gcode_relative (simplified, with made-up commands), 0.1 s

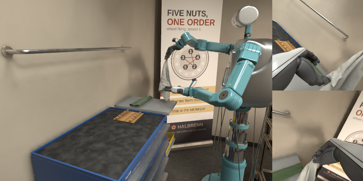R 561 2 1337, 44 12 -89, 58 -80 18, 0, tips 14 44 125, 22 50 126, 7 52 127. L 492 123 1127, 65 -76 -9, -76 -65 -2, 50, tips 15 -14 124, 21 -79 126, 4 -79 125. Base. Camera 181 1424 1439, 40 -88 -24, -91 -42 -1

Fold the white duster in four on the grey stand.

T1 G91 G1 X0.1 Y-0.9 Z0.2 A-0.2 B0.0 C-2.9 S0.0
T2 G91 G1 X-0.5 Y-5.1 Z-0.6 A-0.1 B-0.2 C2.4 S50.0
